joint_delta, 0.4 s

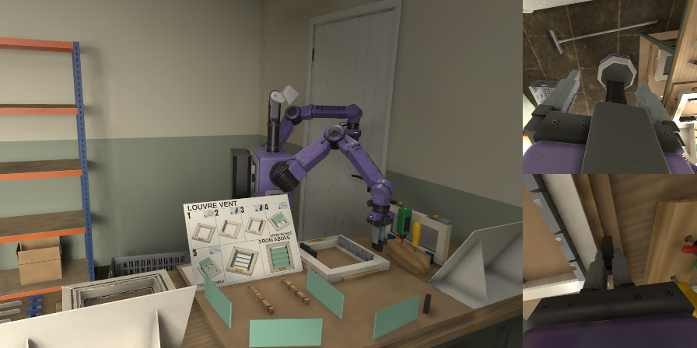R joints 133 -12 -48 110 69 -63 23, 419 -464 104, 0 0 -100, 97 26 0, 15. L joints 152 20 38 76 4 -111 65, 523 181 371, 0 0 -100, 0 -100 0, 94. Torso joints 748. Base. Camera -292 -1909 708, 15 97 -22, 99 -14 3

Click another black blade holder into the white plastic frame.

R520506406540516444796485 L500501500501499501500500 B500500500
